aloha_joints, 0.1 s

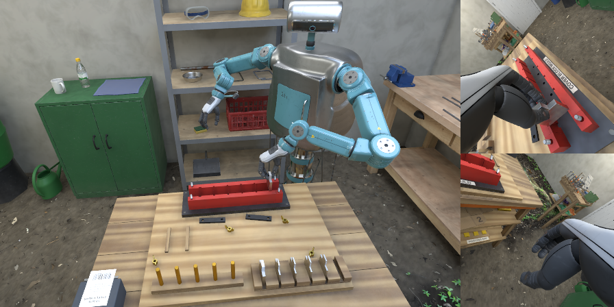R joints 41 66 -49 137 38 -80 63, 403 -257 1025, 0 1 -100, 100 0 0, 40, tips 15 19 124, 21 74 126, 4 74 125. L joints 43 54 -53 127 43 -71 30, 419 184 992, 1 6 -100, -85 52 3, 5, tips 15 -35 124, 22 -55 126, 4 -56 126. Torso joints 394. Base. Camera 1068 847 1716, -48 -68 -56, -81 59 -3
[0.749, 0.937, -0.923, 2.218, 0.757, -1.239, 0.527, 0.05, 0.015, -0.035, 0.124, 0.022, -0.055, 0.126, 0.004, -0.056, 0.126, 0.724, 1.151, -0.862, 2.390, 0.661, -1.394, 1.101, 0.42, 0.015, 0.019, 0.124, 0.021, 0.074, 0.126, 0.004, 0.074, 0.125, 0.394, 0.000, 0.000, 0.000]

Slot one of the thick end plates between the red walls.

[0.742, 0.933, -0.927, 2.212, 0.747, -1.232, 0.526, 0.00, 0.016, -0.049, 0.120, 0.021, -0.046, 0.122, 0.004, -0.051, 0.124, 0.724, 1.151, -0.862, 2.391, 0.660, -1.394, 1.101, 0.42, 0.015, 0.019, 0.124, 0.021, 0.074, 0.125, 0.004, 0.074, 0.125, 0.394, 0.000, 0.000, 0.000]
